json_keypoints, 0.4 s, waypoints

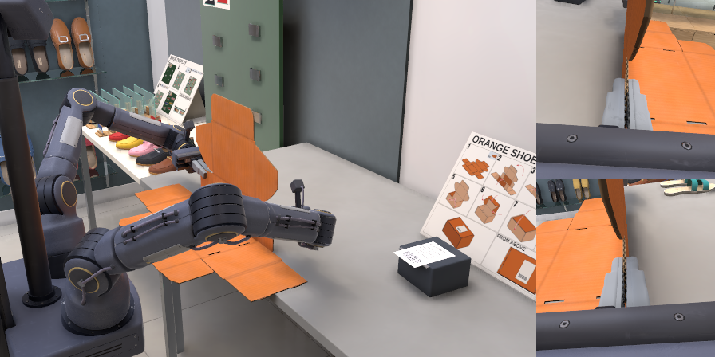R 498 -171 99, 1 97 -23, 100 -1 -3, 2. L 501 168 98, -2 -97 -22, -100 1 3, 2. Base. Camera -227 -1323 738, 50 78 -37, 84 -54 -1
{"right": {"points": [497.5, -288.2, 125.9, 487.2, -171.2, 99.0, 509.4, -171.5, 98.4]}, "left": {"points": [503.4, 284.6, 125.1, 490.4, 167.7, 98.7, 512.5, 167.5, 98.1]}, "base": [0.0, 0.0, 0.000]}

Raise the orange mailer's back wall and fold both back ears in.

{"right": {"points": [489.9, -285.0, 134.2, 488.0, -169.7, 98.6, 513.8, -173.3, 95.3]}, "left": {"points": [477.8, 274.0, 145.7, 485.8, 163.4, 98.2, 511.0, 169.7, 94.9]}, "base": [0.0, 0.1, 0.000]}
